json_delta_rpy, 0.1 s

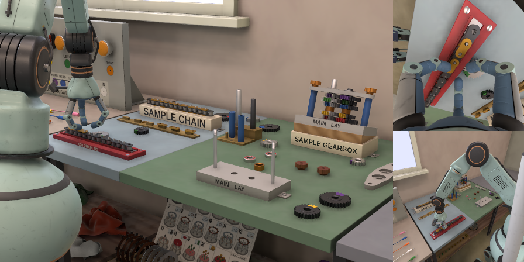R 357 282 40, 0 0 -100, 100 0 0, 31, tips 0 -24 133, 20 12 133, -20 12 132. Base. Camera -635 -969 480, 73 62 -28, 64 -77 -1

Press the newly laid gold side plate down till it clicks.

{"arm": {"position": {"x": 1.8, "y": 0.4, "z": -1.8}}}
